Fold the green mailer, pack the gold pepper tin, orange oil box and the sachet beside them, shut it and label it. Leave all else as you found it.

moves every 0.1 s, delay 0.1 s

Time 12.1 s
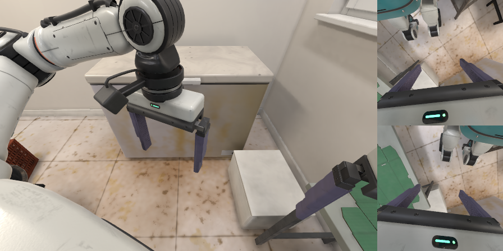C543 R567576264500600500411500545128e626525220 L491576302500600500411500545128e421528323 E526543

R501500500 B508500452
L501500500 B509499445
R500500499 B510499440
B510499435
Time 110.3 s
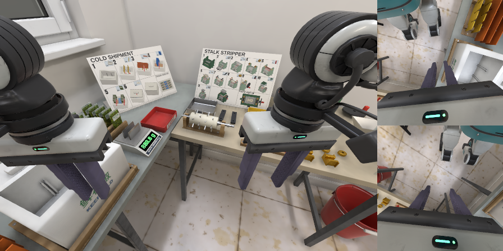C539 R550578284500600500401500511064e621518259 L466578294500600500401500511024e393529288 E506538

E663487
E653488
E637489
E615490
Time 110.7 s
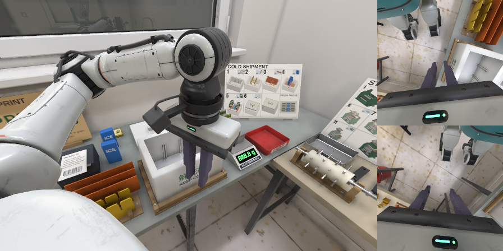C536 R575579244500600500426500568064e617519182 L512579301500600500426500568024e450530340 E543536

E589492
E559495
hold
hold
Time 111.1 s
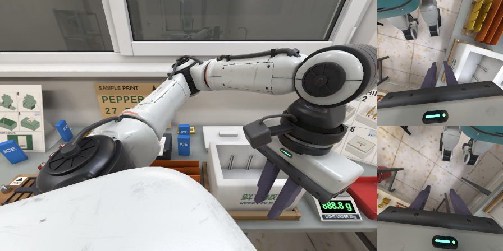C534 R576580210500600500462500593064e587520137 L543580289500600500462500593024e504531351 E568533

hold
hold
hold
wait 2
L494496522502494499540
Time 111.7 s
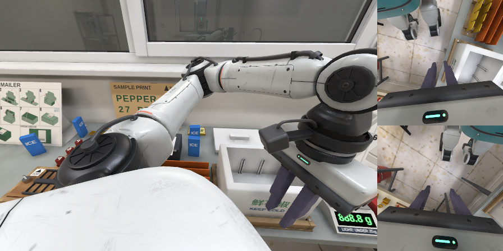C534 R575580207500600500467500594064e583520133 L546580287500600500466500594024e509531350 E570533

L488491543504487497540
L485489551505485496540
L486490550505485497540
L486490550505485497540
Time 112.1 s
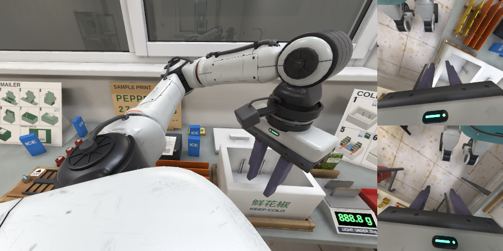C534 R575580207500600500467500594064e583520133 L541576305504600506450497586047e495532355 E570533

L486490551506485497540
L485492551506485497540
L486495551506485497525
L486497551506485497500
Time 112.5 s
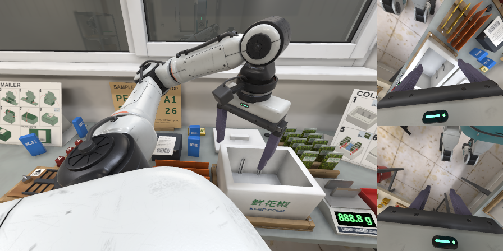C534 R575580207500600500467500594064e583520133 L534572330507599515429494570121e472535358 E570533

L485499551506485497500
L485502551505485497500
L485505551505485497500
L486507551506485497500
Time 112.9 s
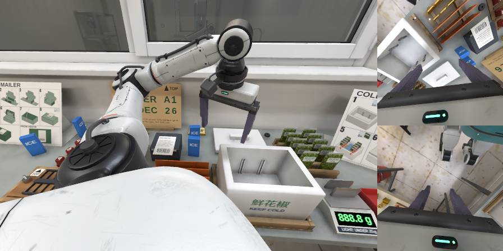C534 R575580207500600500467500594064e583520133 L528573350507597522416494554121e460538357 E570533

L486508551506485497500
L485508551506486497500
L486508551506486496500
L486508551506485496500e486504496
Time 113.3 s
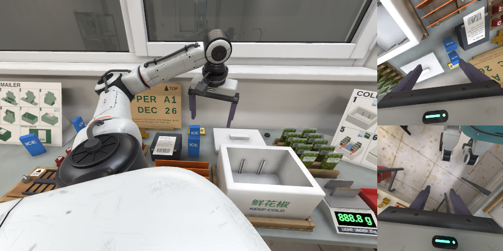C534 R575580207500600500467500594064e583520133 L522576373506595531406495533121e449540354 E570533

L486508550506485497500e491504497
L486510550506486497500e493502498
L487515548505487497500e493501497
L491526540504490497500e494501498
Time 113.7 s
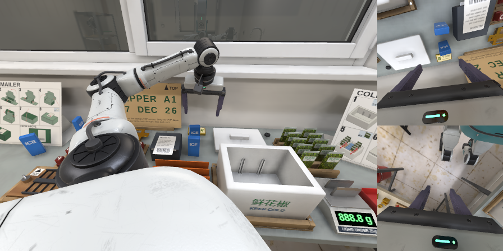C534 R575580207500600500467500594064e583519133 L515580395502592539401498511121e444541352 E570533

L495535529503494498500e496501499
L499525515e498500500
L501508505e499500501
Le499500500
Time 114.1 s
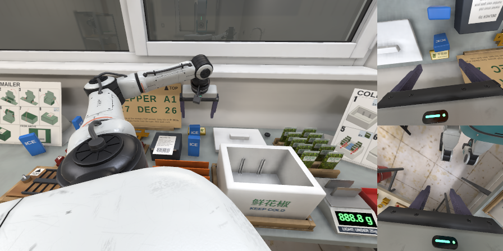C534 R575580207500600500467500594064e583520133 L513591406501591542400500503121e443542351 E570533

L501500499501500500500
hold
L500501500
L500503501
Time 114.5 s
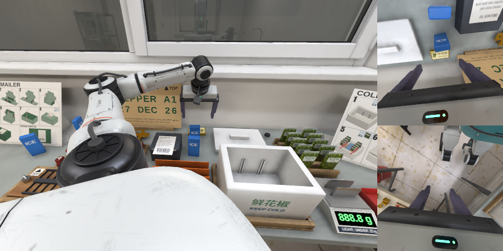C534 R575580207500600500467500594064e583520133 L513591405501590543400500503121e442542351 E570533

L500517506
L500531511
L500538513
L500538512500501500500
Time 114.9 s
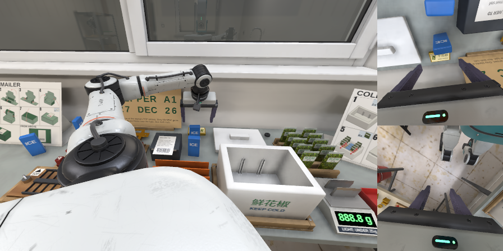C534 R575580207500600500467500594064e583520133 L513600409501591542400500503121e443542351 E570533

L500534511
L500530510
L500527509
L500524507
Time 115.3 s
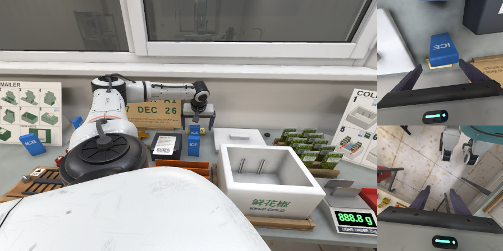C534 R575580207500600500467500594064e583520133 L513617414501591542400500504121e446542352 E570533

L500514504
L500504501
hold
hold
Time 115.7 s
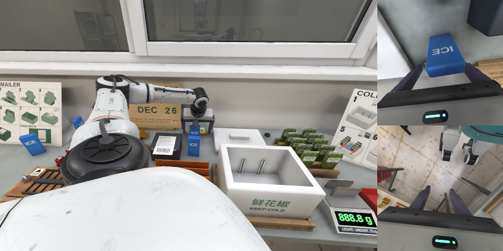C534 R575580207500600500467500594064e583520133 L513620415501591542400500504121e447542353 E570533

L500500500500500500462
hold
hold
hold
hold
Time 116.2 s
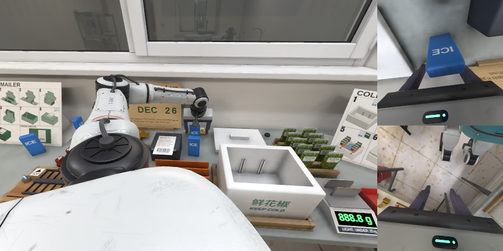C534 R575580207500600500467500594064e583520133 L513620415501591542400500504094e447542353 E570533

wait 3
L500497499
L500481495
L500464491
L500457489
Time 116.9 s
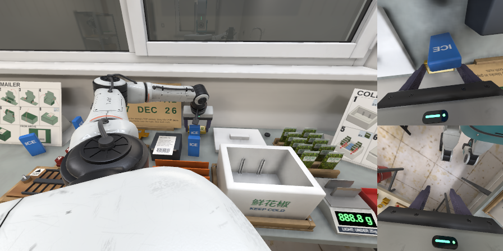C534 R575580207500600500467500594064e583520133 L513614414501591542400500504094e446542352 E570533

Re500499500 L500457488e494503497
L501457488
L501458485
L501462474
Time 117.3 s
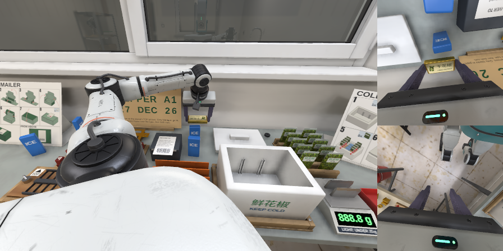C534 R575580207500600500467500594064e583520133 L513595408502591542400500504094e443542351 E570533

L503465464
L506470457500501500500
L508476452499502500500
L512482449499504500500
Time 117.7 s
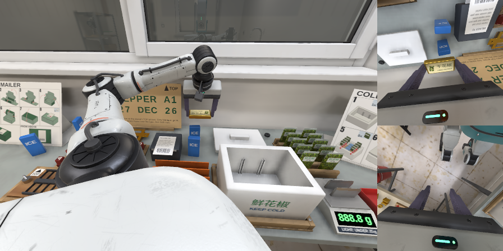C534 R575580207500600500467500594064e583520133 L515581392502590543400500505094e442542350 E570533

L517488448499507500500
L521494448499510501500
L523499449499512501500
L525501449499513500500
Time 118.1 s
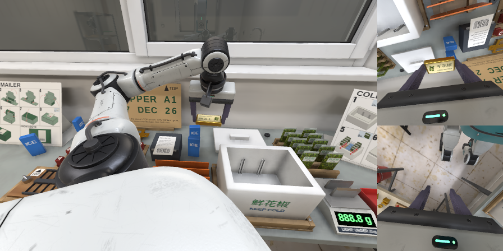C534 R575580207500600500467500594064e583520133 L522576369507590543401500517094e446541353 E570533

L525501448499513500500
L525501448499513500500
L525501448499512500500e540492508
L525501448498512500500e544488506
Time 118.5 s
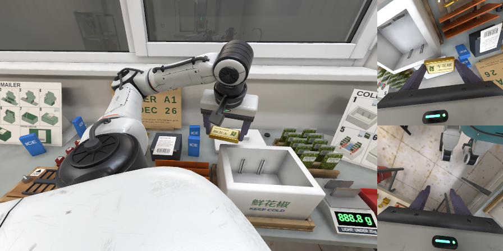C534 R575580207500600500467500594064e583520133 L532576346515590541407500536094e459539357 E570533

L525500448499513500500e548486503
L525501448499513500500e552486499
L525501448499513500500e552481494
L524501447498513500500e549473488
